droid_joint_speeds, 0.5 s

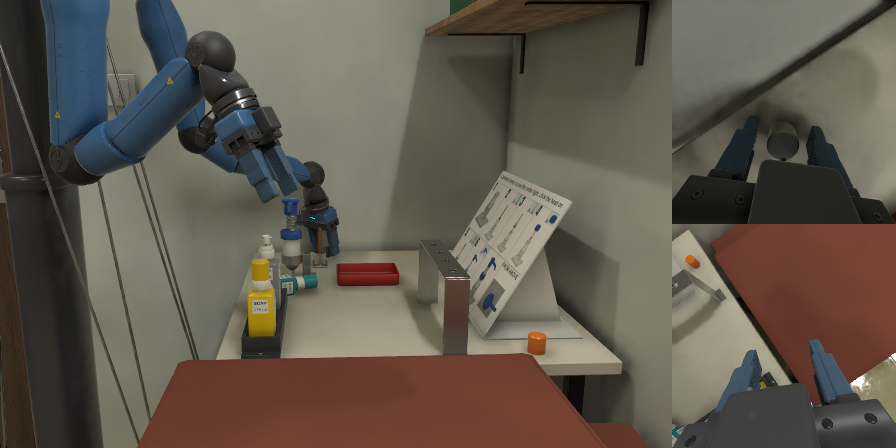R joints 25 -13 140 0 -97 0, 390 -360 319, 45 -22 -87, -42 -91 1, 56. L joints 24 8 67 -7 -61 26, 469 409 22, 18 19 -97, 73 -68 0, 56. Torso joints 829. Base. Camera 449 -1266 466, 3 98 -22, 100 -3 -1

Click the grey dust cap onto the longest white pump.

[0.00, 0.00, 0.00, 0.00, 0.00, 0.00, 0.41, 0.00, 0.01, -0.03, 0.00, 0.02, 0.00, 0.74, 0.000, 0.000, 0.000, 0.000]
